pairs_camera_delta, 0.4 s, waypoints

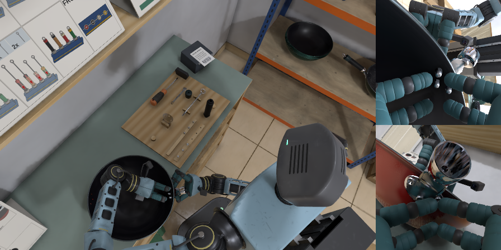R -74 233 1030, -90 -5 -43, 13 -98 -16, 0, tips 19 -8 108, 19 7 108, -19 6 110, -19 -7 113. L -71 259 1009, 82 37 44, 48 -3 -88, 12, tips 19 14 109, 19 -14 109, -19 -14 109, -19 14 109. Base. Camera 1090, 9 -46 -88

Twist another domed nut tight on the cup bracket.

R: position x=+0 y=+0 z=+0 thumb thumb_x=+0 thumb_y=+2 thumb_z=-1 index index_x=+0 index_y=-5 index_z=-3 middle middle_x=+0 middle_y=-2 middle_z=-1 ring ring_x=+0 ring_y=+2 ring_z=-1 | L: position x=+9 y=-10 z=-15 rotation rx=-51.9 ry=-8.2 rz=-26.6 thumb thumb_x=+0 thumb_y=+0 thumb_z=+0 index index_x=+0 index_y=+0 index_z=+0 middle middle_x=+0 middle_y=+1 middle_z=+0 ring ring_x=+0 ring_y=-1 ring_z=+0 | base forward=+0 left=+0 turn_left=+0.0
